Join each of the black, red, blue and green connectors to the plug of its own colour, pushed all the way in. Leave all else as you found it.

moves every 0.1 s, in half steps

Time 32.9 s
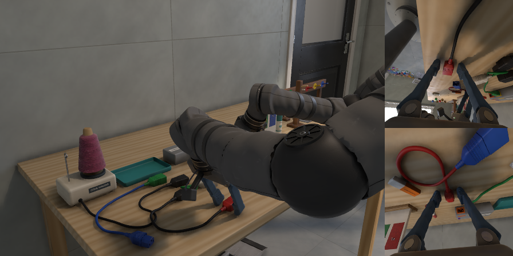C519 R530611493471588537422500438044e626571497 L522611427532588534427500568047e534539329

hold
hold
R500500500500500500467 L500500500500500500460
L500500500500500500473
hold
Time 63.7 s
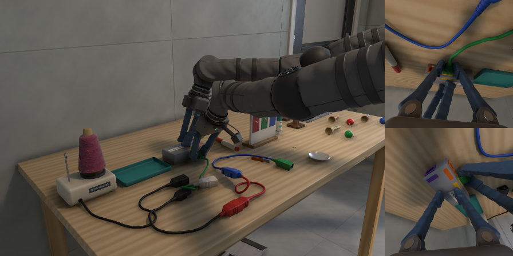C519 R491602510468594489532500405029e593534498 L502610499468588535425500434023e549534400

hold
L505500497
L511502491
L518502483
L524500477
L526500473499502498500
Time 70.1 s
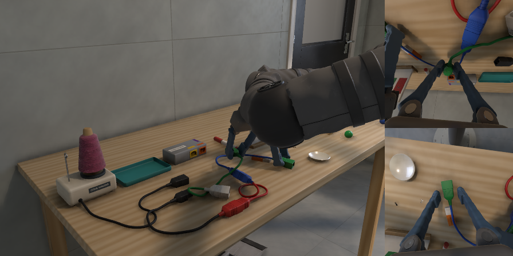C519 R570610487521596484447498415046e634549526 L531599479478588543409499458023e534535368

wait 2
R500502500
R500500500500500500460
R500500500500500500460
R500500500500500500460
hold
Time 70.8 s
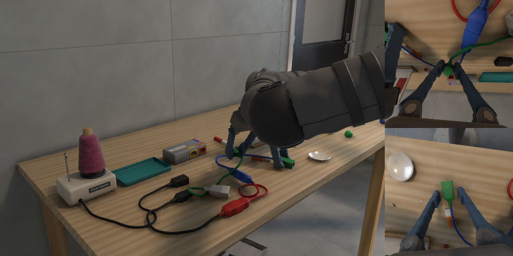C519 R570612487521596484447498415043e635550525 L531599479478588543409499458023e534535368

hold
R500500500500500500467
hold
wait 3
R489474504500508500500 L508500493501504502500
R475448508500518500500 L514498487501506502500
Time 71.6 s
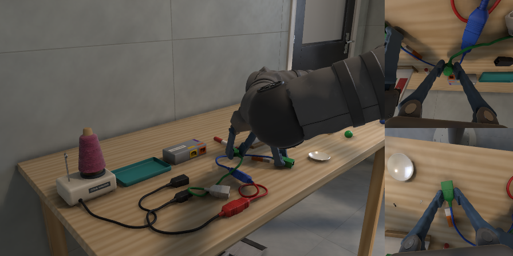C519 R569610487521596484445498417025e635550525 L531599479478587544409498459023e534535368

R459438512499530503500 L518498480501510502500
R449448516499536503500 L520498479501512502500
R443462517498542501500 L522498478501514502500
R440470516498544501500e475488496 L522498478500514500500
R439478515497544502500 L525496479500514500500
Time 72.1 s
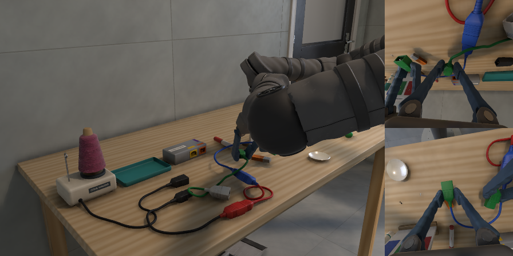C519 R558600491515596478424497435025e629543527 L535599474481587546406497467023e532535363

R439484515498544504500 L523496480501514502500
R438486513497544502500 L525496483501514502500
R440490512497544502500 L523496484501514502500
R441492509496544500500 L519496489501512502500
R443494505496542500500 L518496494501512502500
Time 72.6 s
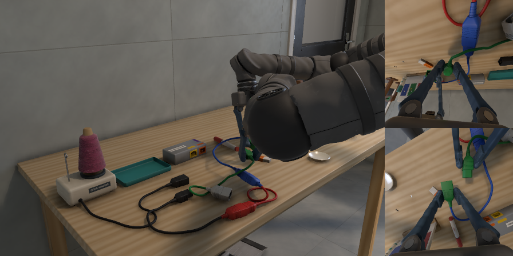C519 R545598493506596471407495463025e624542525 L540598471485586549403496477023e532535358

R449496495495540499500 L514498504501510502500
R459498485495534499500 L510498513501508502500
R474500483497522499500 L505498513
hold
R496500498
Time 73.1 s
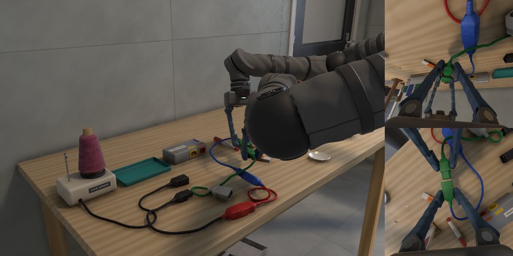C519 R538597491502595468402495481025e620541523 L542598472486586550402495481023e532535359

hold
hold
hold
R500500500500502500500 L501498502501502502500
R501500497 L501498506
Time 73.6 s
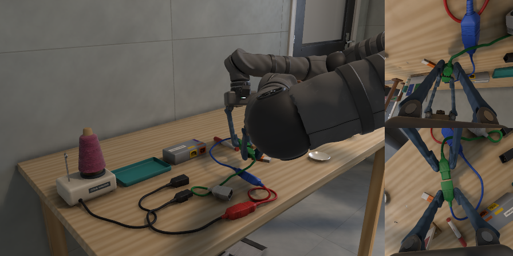C519 R538597491501595468402495481025e620541523 L542598473486586550402495482023e532535359

hold
R500500496 L500500507
R500500496 L498500508
R501500495 L498498508
hold
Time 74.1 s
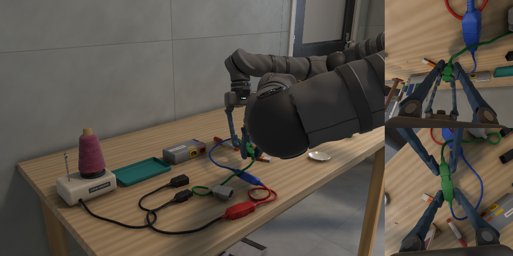C519 R538597490501595468402495482025e620541523 L542598474486585550402495482023e532535360

hold
L501500502501500502500
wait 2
R499500498
hold
R500500496 L500498504
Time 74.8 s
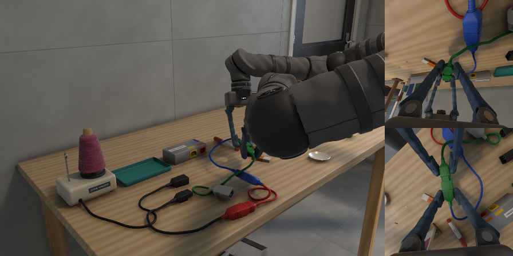C519 R538597490501595468402495482025e620541523 L542598474486585550402494482023e532535360

R500500493 L499498510
R501500490 L498498517
R501500486 L497498523
R502500483 L496498525
R501500478 L494498526
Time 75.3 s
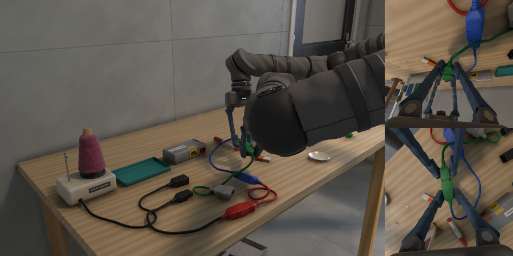C519 R539597490501595470402495482025e620541523 L541598476486586550402494482023e532535362

R502500476 L494496526
hold
hold
hold
hold
R499502487497498499500 L498498508
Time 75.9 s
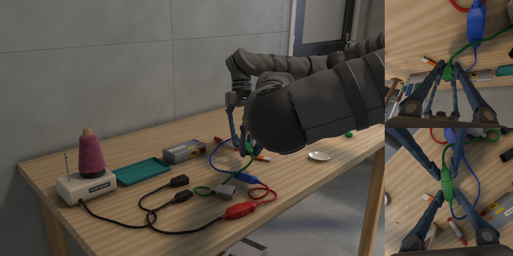C519 R539597491501595470402495483025e620541523 L541598477486586550402494483023e533535364

R498502497500500500500e500506496 L500500500500500500519
R500502500
hold
hold
hold
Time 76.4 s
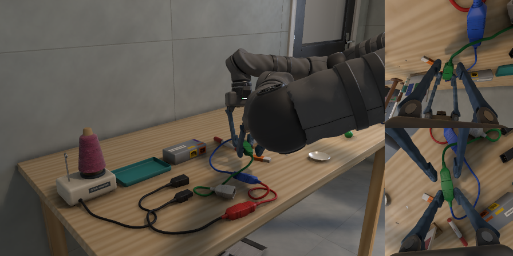C519 R539598490501595470402495483025e620542523 L541598478486586550402494483042e533535364

hold
L501498497
L502484487
R498500501500498500500 L503466477
R499508498498490497500 L498454469496506498500
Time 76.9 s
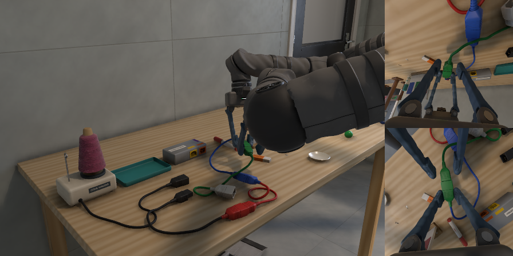C519 R538598490501595470402495482025e620542523 L541594475486586550402494483043e532534362

R499522494495480491500 L487454461493514495500
R499544491494474490500 L461456449487526494500
R499560491494476490500 L434460434483536491500
R501564495496482493500 L406464423482546489500
R501558497497488495518 L389472417485554486500
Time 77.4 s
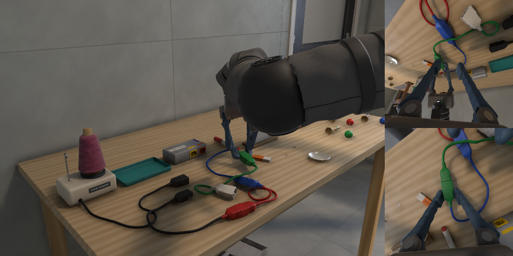C519 R538608489512594467406501467025e614544517 L529586462501591542400498506043e527524353

R502538499 L379486411489558485500
R500516500 L372502410496560489500
R499488503 L370522411500560493500
R497464506 L368538417504558495500
R494436510 L376548426509554499500
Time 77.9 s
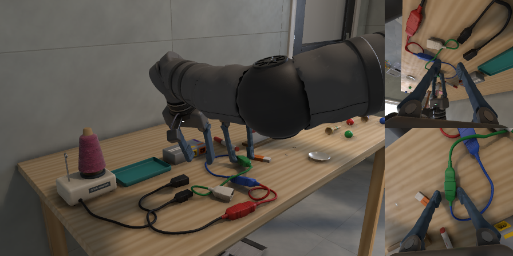C519 R538609489514593467406501466043e613544515 L504588446523591535410506544043e527523348

R495416515 L389550437513548502500
R493412516 L417548453513538502500
R494420513e493462516 L443538470509528504500
R496448509 L471524487505516504500
hold
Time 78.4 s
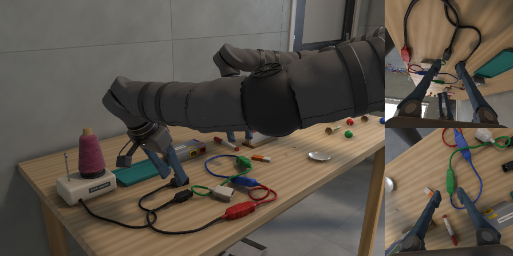C519 R537592492513593467406501466043e612536519 L487596436532588535425501567043e529527359

hold
hold
L500502500
hold
hold
R490494494498490508500
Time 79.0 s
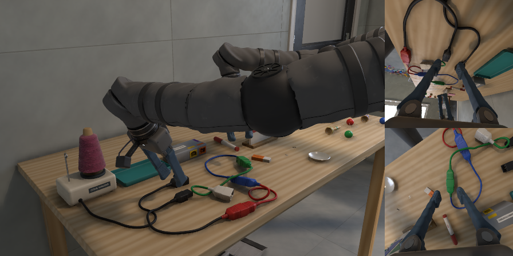C519 R537592492514593467406502466043e611536519 L487597436531588534426500567043e529527359

R479488487497480515500 L500500500500502500500
R469488479498470520500 L500502500
R464494474497466523500
R462498471498464524500 L502502499500502500500
R462500471499462526500 L502502499500504500500
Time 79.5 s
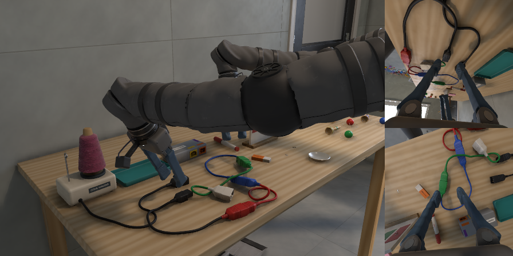C519 R531590488507594467416488448043e609537516 L487597436532588534426500568043e529527360

R461500472500462528500 L502502499
R461500472500462528500
R459502473502462527500 L502502499500502500500
R461502472502462527500 L502502499500504500500
R461504472503462526500
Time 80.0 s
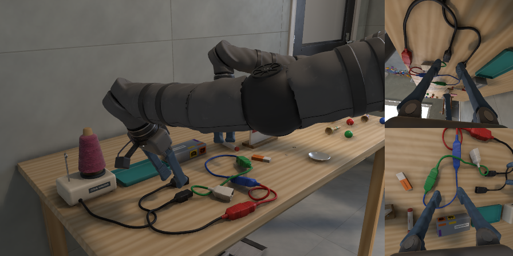C519 R522590482498595468438474426043e606541511 L487597436533588533428500569043e529527361

R461504472503462526500 L500502500
R461504472503462526500e486520469 L499502498500502500500
R461504472503462526500
R462506474506462526500 L502502499500504500500
R461506472506462526500 L502502499
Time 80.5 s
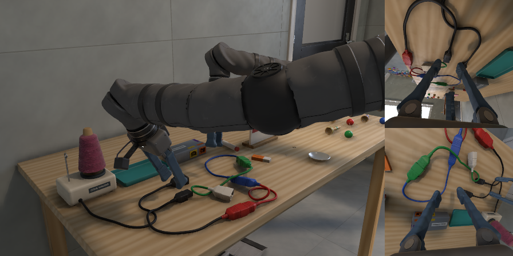C519 R514591476489594469467467412043e603544505 L487598436533588533429500571043e529527362

R461506472508462525500 L502502499500504500500
R461506472508462525500
R461506472509462527500 L502502499500504500500
R461506472509462527500
R462508474511464526500 L502502499
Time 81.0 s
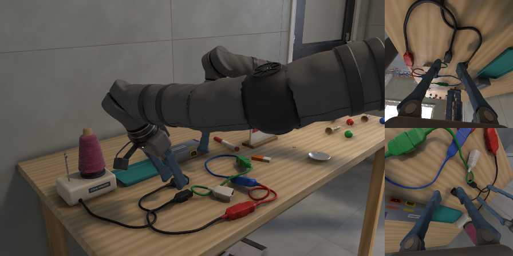C519 R506592471480593470500469405043e600546499 L488598435534588532431500573043e529527363

R461508472512464525500 L500502500500502500500
R461508472512464525500
R461508472512464525500 L500502500500504500500
R461510472512464525500 L502502499
R462512474512464525500
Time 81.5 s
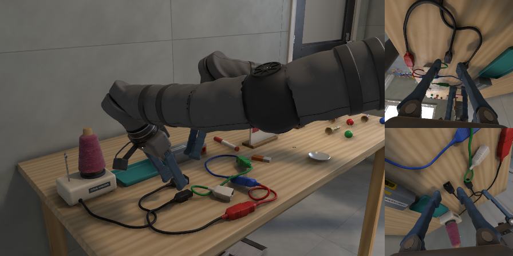C519 R497594465472592471530480407043e598547494 L488598435535588531433500574043e530527364

R462512474514464524500 L501502497500502500500
R462514474514466524500 L501502497
R463518475516468523500 L502502499500504500500
R469522479514472520500
R480518486508482514500
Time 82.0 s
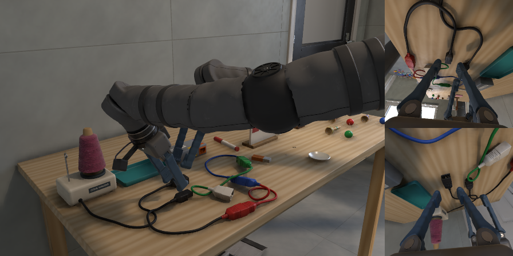C519 R489598459464589473555497416043e595547489 L488599435536588531434500575043e530527364

hold
R496504498502498503500
hold
hold
hold
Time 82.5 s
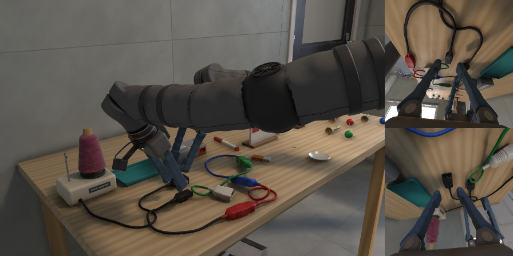C519 R488599458462588473558500418043e595548488 L488599435536588530434500575043e530527364

R494524494 L504526502
R488548491 L507548508
R485560490 L510562510
R487556494 L510556510
R492540493 L508544507
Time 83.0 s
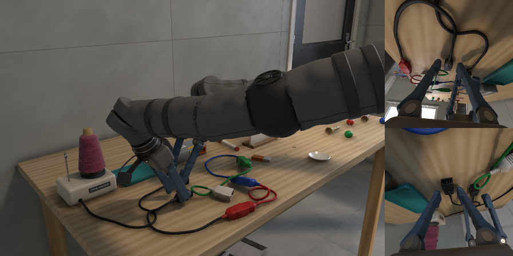C519 R486609457462588473558500418043e594548484 L490608436536588530434501576043e532531369

R495528496 L505530504
R496516498
R500508500
L500502500
R500500500500500500490 L500502500500500500460
R500500500500500500460 L500500500500500500460
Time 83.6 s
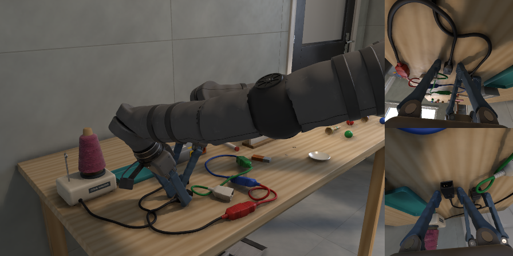C519 R485611456462588473558500418043e593548482 L490611437536588531434500575043e533532370

R500500500500500500460 L500500500500500500460
R500500500500500500490
R500500500500500500473 L499500498500500500471
hold
L500500500
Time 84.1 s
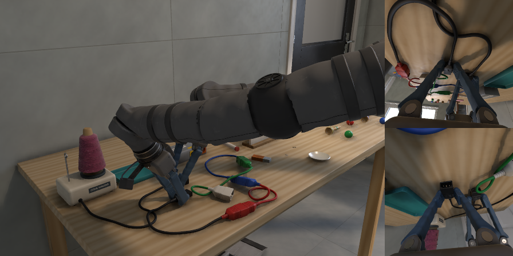C519 R485611456462588473558500418033e593548482 L490611437536588531434500575023e533532370

hold
hold
hold
hold
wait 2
R500496500 L490494490
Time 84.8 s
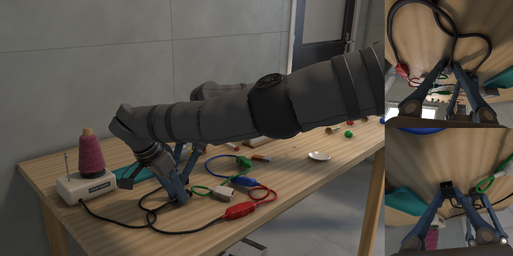C519 R485611456462588473558500418025e593548482 L490611437536588531434500575023e533532370

R498490501 L481486483501502502500
R499482505497502499500 L477472481504508502500
R497474511496506498500 L479464484507516508500
R496472516495514496500 L488456491508524514500
R496474516493518495500 L495456496510528522500e480490426
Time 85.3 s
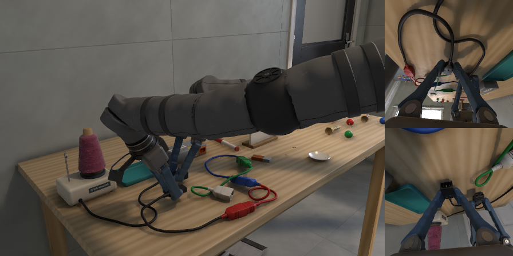C519 R485607458462588473554497416025e593547483 L486605434534589530442494581023e532530368

R496478516490520494500 L501458497508528530500
R496482514488518495500 L503462498507524535500
R496484514486518496500 L506464499507522540500
R497486511486516496500 L508464498507520540500
R499486510485516497500 L511464498505522541500
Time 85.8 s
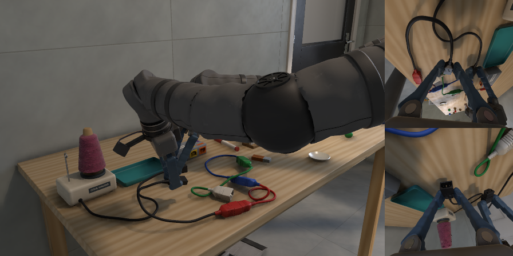C519 R484603461461587470542488410025e593546485 L487597433513594531461476589023e528528348

R499486510484516496500 L512464500505522541500
R501488509484516496500 L512466500504522542500
R501490509484516496500 L513466499504520542500
R502490508482516497500 L515468498502520543500
R503490505481516495500 L518466499501522541500
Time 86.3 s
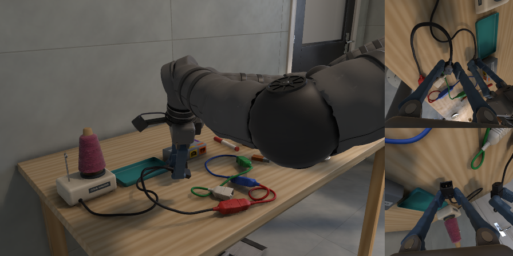C519 R484601463460584464530475408025e594546487 L490590433488594533485466593023e529527335

R504490502481516495500 L520466498501522541500
R504490502480516493500 L521466500499522542500
R505490501482516492500 L521468497499522542500
R507490500481516490500 L522468499499522542500
R509490499480518489500 L523470496498522540500
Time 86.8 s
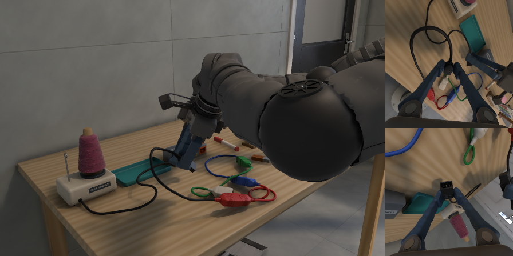C519 R485599463459581457517461410025e595547488 L494582433465586536511465593023e530527327

R510492497480518489500 L524470498498524540500
R511492496479518487500 L526470497496524541500
R512492493479516487500 L527470498498524540500
R514490492478516485500 L530470499499524542500
R516490491478516483500 L531472501498524540500
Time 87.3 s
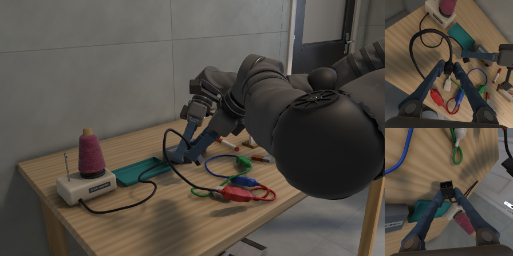C519 R487597462461578451503447415025e596548489 L499577432449575542535473590023e532528321

R516490488477518481500 L534472503498524540500
R518490487479518480500 L534472506498526540500
R521490485480518477500 L535474508498526540500
R523486484479518475500 L534476510500528539500
R525484483479518473500 L533476513502528538500
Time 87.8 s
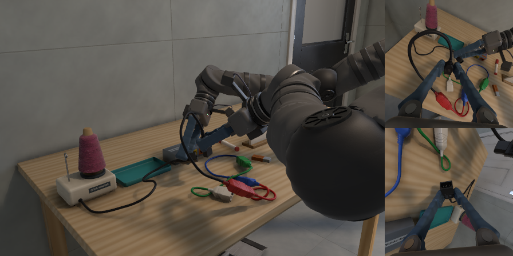C519 R492594459466575443481435426025e597549490 L507571434437557553559490580023e534531317

R524484481478518471500 L532478516502530538500
R526484480478518466500 L532480519503530537500
R526482480479518464500 L529480522505532536500
R527480482482518462500 L523482524506532534500
R528478481484518461500 L521484527507532533500
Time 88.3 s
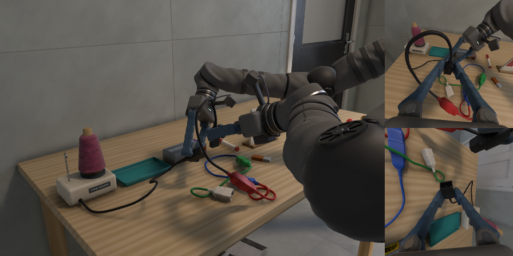C519 R498591455476573436455433441025e596548490 L513566438438538569576506565023e537533312

R527478482485518458500 L517486529507532533500
R525478483487516457500 L513488530509532532500
R523478484488516456500 L507490528511530531500
R522478487491514457500 L503492526513530530500
R520478491491514457500 L502496524512528528500
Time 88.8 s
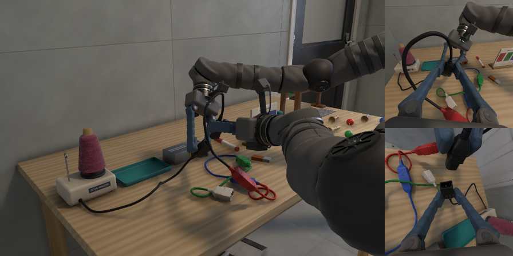C519 R503586452491572431429447454025e592542489 L515564444449520583585520548023e539534309

R518480492494512457500 L500498521509526527500
R515480494497512463500 L497502515502518527500
R513482495498510469500 L495506512496512525500e497498506
R508488498500508479500 L495504507494506517500
L498502504496502509500
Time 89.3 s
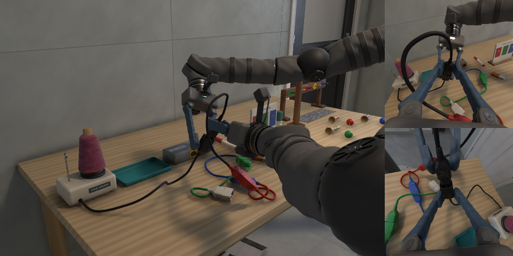C519 R505583451503571429415464461025e587534486 L514565447455511589586535538023e540535308

hold
hold
hold
R500498500 L500502504499500505500
L501504506497500511500
R503496501 L501506506497502511500
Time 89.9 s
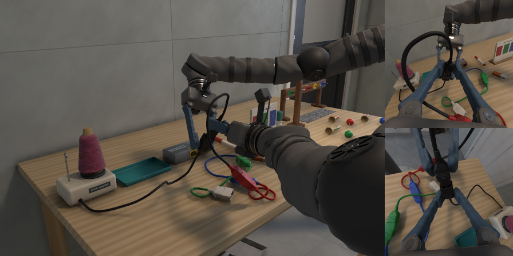C519 R506582450503571429415465461025e587533486 L515565448455511589584538538023e539535309

L499506503
R502496499 L497506502
R502496499 L497506502
L497506502
hold
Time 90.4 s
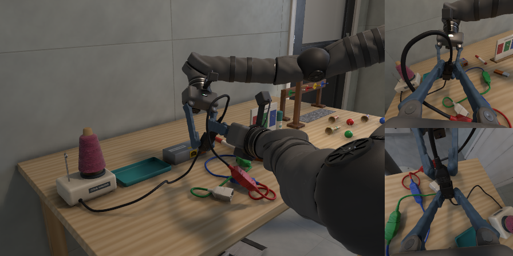C519 R506582450503571429415465461025e587534487 L514566448456510589584540537023e539536310

hold
hold
hold
hold
L498502501
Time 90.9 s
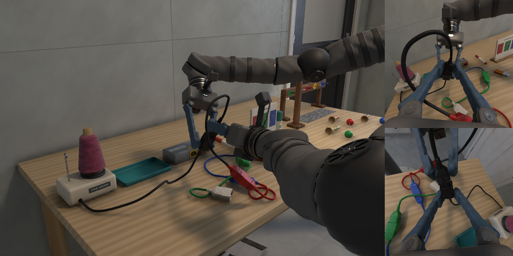C519 R506582450503571429415465461025e587534487 L514566448456510589584540537023e539536310

R501496497 L497506502
R503492498 L492512502
R505490497 L490516503
R507488496 L488520507
R506486494 L485522506
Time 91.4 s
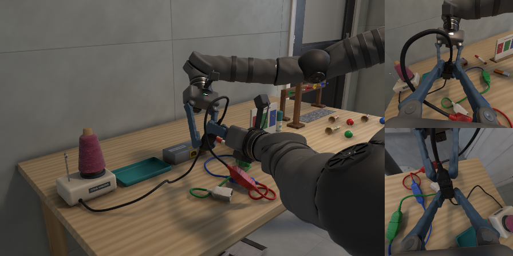C519 R507581451502572430414465461025e588535488 L514568449456509589584540537023e540537310

R505482493 L483524507
L482522506
hold
hold
L485518502497496502500
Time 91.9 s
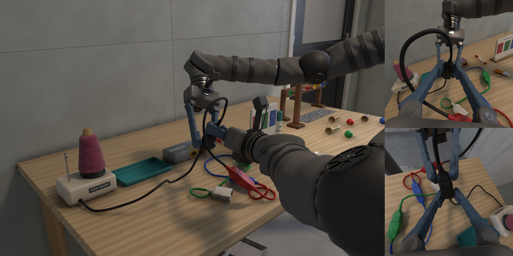C519 R507581451502572431414466462025e589536488 L514568449457509590584539537023e540538311

hold
hold
hold
R501492495497500499500 L492510502498500501500
R499498498500500500500 L497502499500500500519
R498500501 L500500500
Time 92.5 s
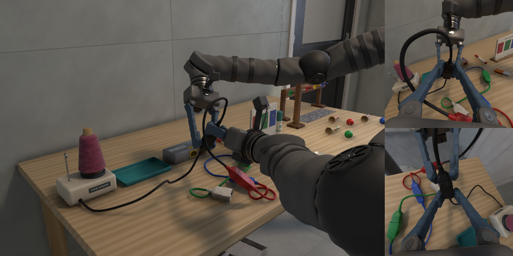C519 R507582451502572431414465462025e589536488 L513568449456509590584540537023e540538310

hold
hold
hold
hold
L502500496
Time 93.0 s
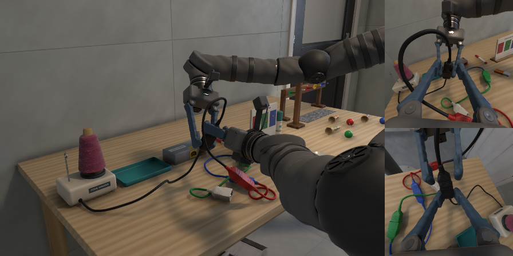C519 R507581451502572431415465461025e588535488 L514568449456509589584540537043e540538311

L510498478
R500500500501500502500 L520496456
R499502498507494508500 L529494442
R499502498514486515500 L533494441
R495504496519480521500 L537502448498502497500
